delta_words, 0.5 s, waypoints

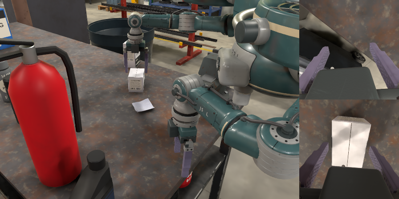R -59 467 1019, 0 100 0, -100 0 4, 80. L 90 489 471, 0 100 0, -13 0 99, 80. Camera 1440, 0 53 85, 100 -1 0

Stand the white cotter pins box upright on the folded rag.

R down 47 away 1 tipaway 0
